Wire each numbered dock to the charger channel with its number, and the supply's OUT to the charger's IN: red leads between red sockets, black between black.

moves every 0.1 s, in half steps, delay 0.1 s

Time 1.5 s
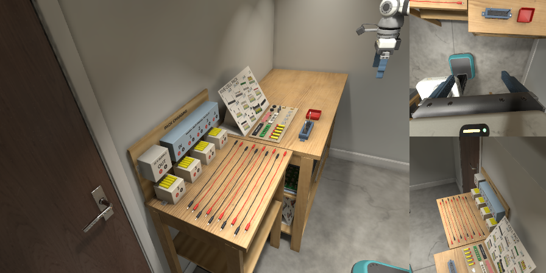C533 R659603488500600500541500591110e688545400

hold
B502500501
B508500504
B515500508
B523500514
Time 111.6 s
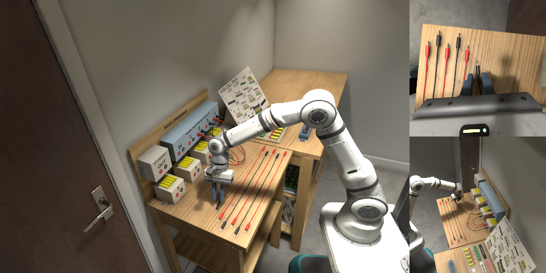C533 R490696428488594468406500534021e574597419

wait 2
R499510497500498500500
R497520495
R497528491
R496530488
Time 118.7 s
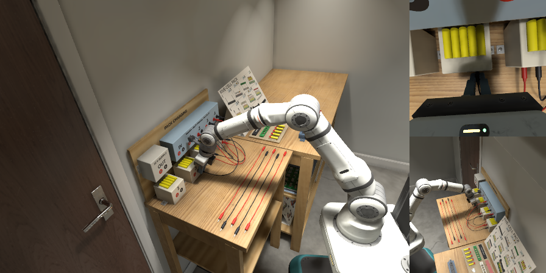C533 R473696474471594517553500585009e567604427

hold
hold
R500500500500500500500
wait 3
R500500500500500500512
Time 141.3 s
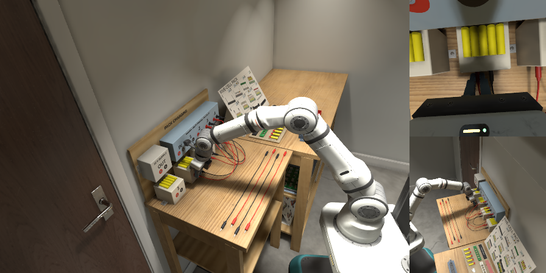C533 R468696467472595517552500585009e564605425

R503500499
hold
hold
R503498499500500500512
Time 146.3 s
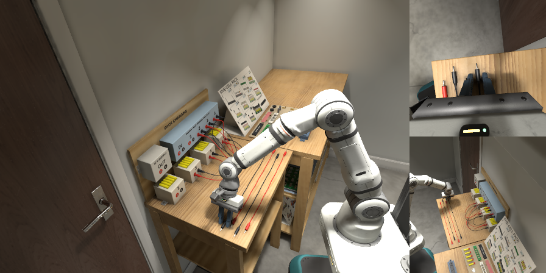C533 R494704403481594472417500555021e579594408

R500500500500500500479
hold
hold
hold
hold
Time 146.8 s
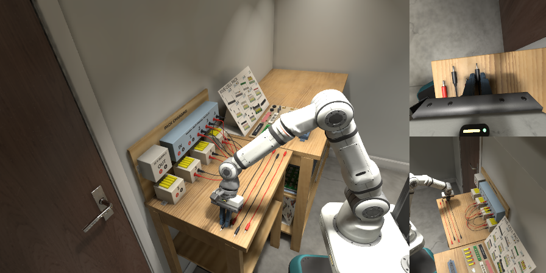C533 R494704402481594471417500555010e579594408

hold
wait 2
R501494503500502500500
R503486505
R506472508500508500500
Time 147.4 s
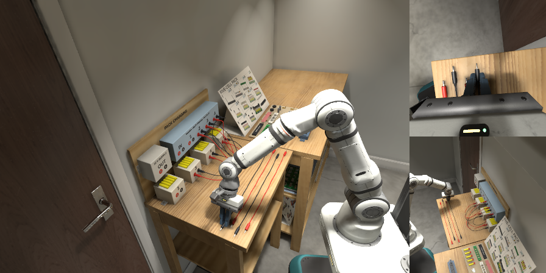C533 R494703403481594472417500556010e580593408

R506460513500516500500
R510450516500526500500
R508444520500532500500
R501446523500536500500
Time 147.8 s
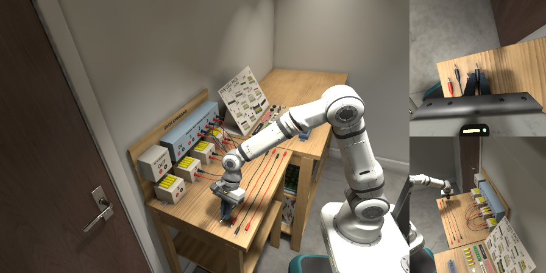C533 R496694406477594474426500567010e586591408

R493454527500538500500
R482468530500540500500
R472478533500540500500
R463488536500540500500
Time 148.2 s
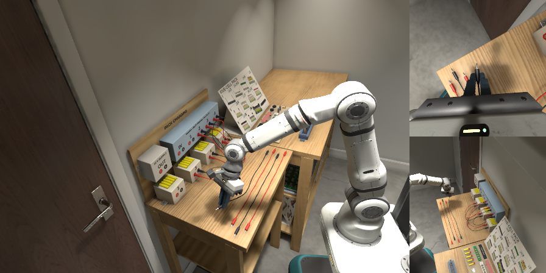C533 R493685412470594483450500587010e592589408

R458490537500540500500
R460490538500540500500
R460492538500540500500
R460492538500542500500
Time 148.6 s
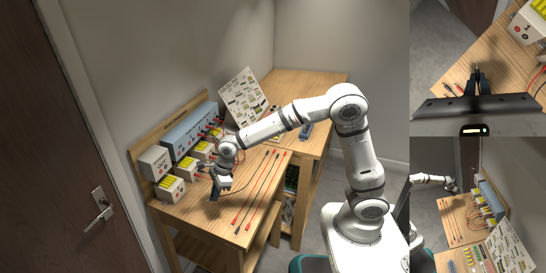C533 R484684420467594492477501597010e587590409

R460490538502542501500
R461490536502540501500
R461492536500540500500
R461498536500540500500
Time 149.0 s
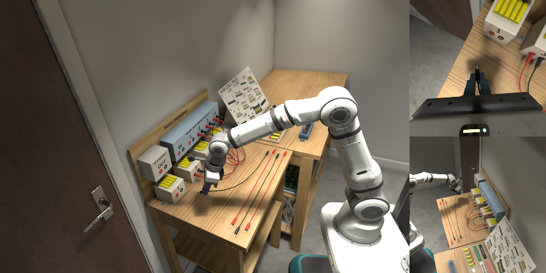C533 R476682428466594502507500600010e581593410

R461506536499540502500
R462518532499540502500
R463532530500540500500
R464542526500536500500
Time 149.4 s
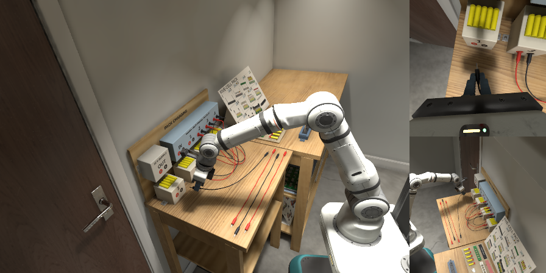C533 R468685435468594511535500594010e572598412

R465548524502530501500
R468544521502522501500
R473536518500516500500
R481524513
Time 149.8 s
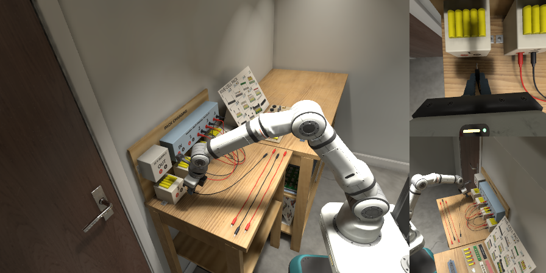C533 R461695440471594517551500586010e563604413

R489512507499504502500
hold
R500500500
hold
hold
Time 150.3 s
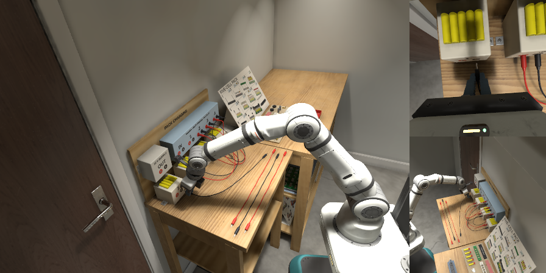C533 R460696441471594518553501585010e561605414

hold
R494498504
R489500507
R486500510
R486500510
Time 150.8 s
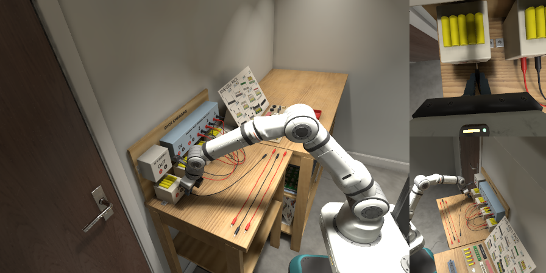C533 R458696442471594518553501585010e560606414

R484500510
R481500513
R481500513502500501500
R481500513
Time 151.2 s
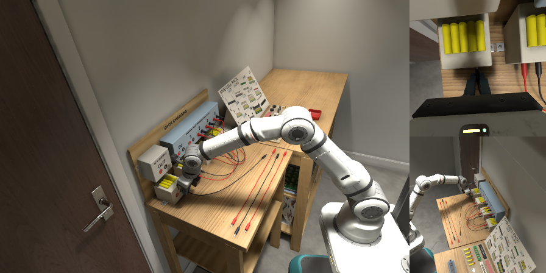C533 R456696443472594517552500585010e557608415

R481500513
R484500511
R484500511
R486500510
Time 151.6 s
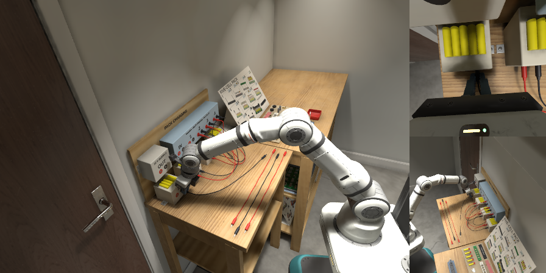C533 R455696444473595517552500585010e556609416

R494500506
R499500502
R502500501
hold
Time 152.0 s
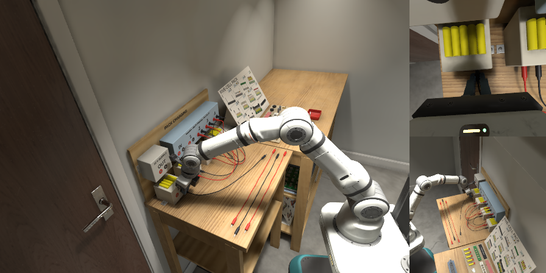C533 R455696444471594518552500585010e557608415

hold
hold
hold
R502498501500500500511
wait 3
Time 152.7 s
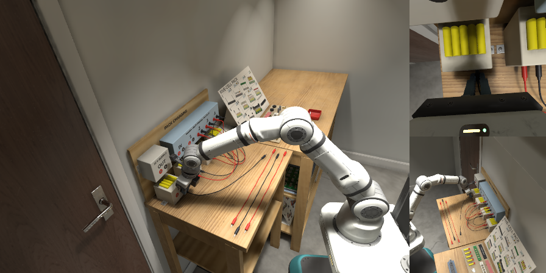C533 R455696444471594518552500585010e557608415

hold
hold
hold
hold
R501498498
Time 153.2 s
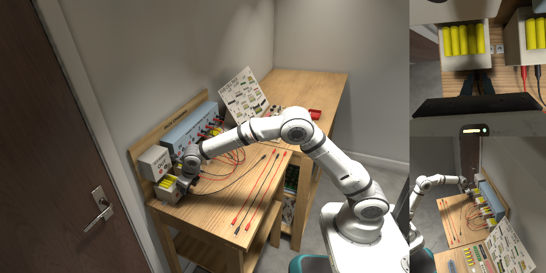C533 R455696444471594518552500585021e558608415

R503490499
R510478495500504500500
R523462488500508500500
R537450483500516500500
